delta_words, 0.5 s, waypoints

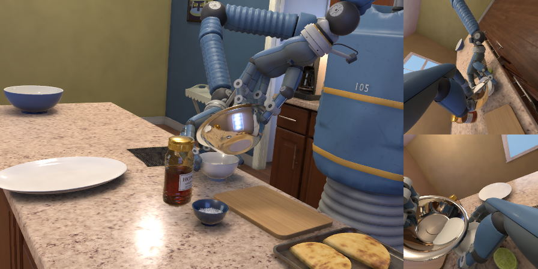R 67 379 1235, 35 56 -75, -91 0 -42, 112, tips 26 -2 198, 42 138 200, 11 134 199, -19 69 90. L 175 219 1154, -30 91 -30, 72 1 -69, 0, tips 26 -60 197, 35 -83 200, 7 -84 199, -22 -96 193. Camera 1352, 2 24 97, 100 -7 0

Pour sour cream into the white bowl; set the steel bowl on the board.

R away 1 tipaway 1 close 15t500510501i500496500m500494499r500500500 L left 4 up 7 away 7 tipnear 3 tipright 1t500476492i500520492m500506497r501504499
